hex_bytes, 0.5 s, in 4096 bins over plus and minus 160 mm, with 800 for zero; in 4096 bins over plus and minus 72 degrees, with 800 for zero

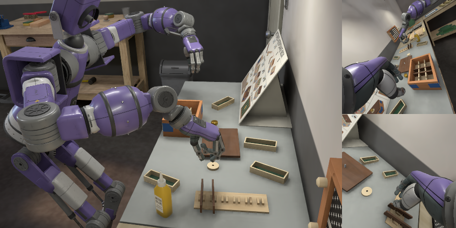R 70 535 761, 6 100 1, 100 -5 -7, 13, tips 15 33 125, 24 61 125, 6 61 125, -10 40 66. L 63 464 1283, 5 99 -16, -30 17 94, 22, tips 15 -29 124, 24 -65 125, 6 -66 125, -10 -40 66. Base. Camera 1507, -3 46 89, 100 6 0

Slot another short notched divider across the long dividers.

53E8909EA7E9800817DBD800800800800800800800800800800800800800800800800800800C55800800800800800800800800800800800800800800800
